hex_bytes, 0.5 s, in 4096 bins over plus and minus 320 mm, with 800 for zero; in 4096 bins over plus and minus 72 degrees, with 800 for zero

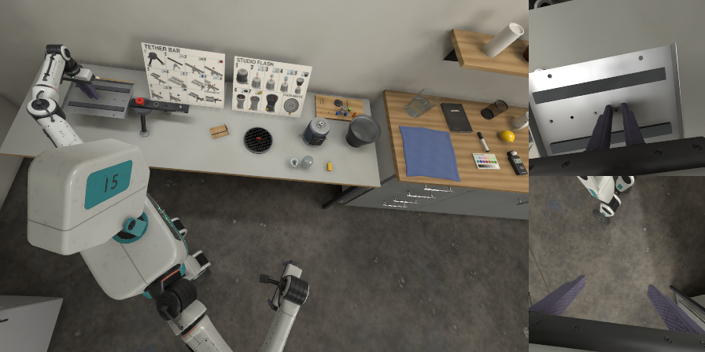R 175 965 -65, 0 100 0, 43 0 90, 128. L -737 1075 798, 0 100 0, -100 0 9, 19. Base. Camera 1218, 12 93 35, 99 -12 0

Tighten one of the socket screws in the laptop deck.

8008008008008008000008027FD8017FF80216FD96800800800
